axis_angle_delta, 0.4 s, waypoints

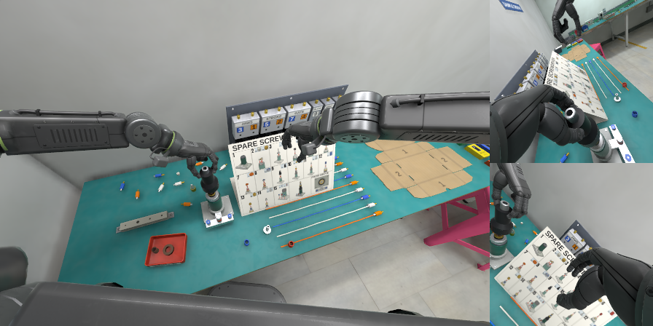R 462 -99 331, 0 0 -100, 86 50 0, 40, tips 12 13 105, 20 66 105, 5 65 105, -8 34 56, -18 33 50. L 426 144 262, -20 -15 -97, -58 81 -1, 30, tips 12 -18 104, 20 -61 105, 5 -60 105, -9 -36 47, -18 -35 43. Base. Head 4 52. Camera 129 7 700, 61 5 -79, 8 -100 0

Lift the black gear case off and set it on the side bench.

right position: 0.0 -0.1 0.0; rotation: 0.98 -0.16 -0.08 0.1; gripper: 4.0; thumb: 0.0 0.0 0.0; index: 0.0 0.0 0.0; middle: 0.0 0.0 0.0; ring: 0.0 0.0 0.0; little: 0.0 0.0 0.0
left position: -0.1 0.0 8.9; rotation: 0.03 -0.02 -1.00 0.3; gripper: 1.6; thumb: 0.2 -1.6 -0.4; index: 0.0 0.9 -0.2; middle: 0.0 0.5 -0.1; ring: 0.0 0.1 0.0; little: 0.0 0.0 0.0
base: 0.0 0.0 0.0
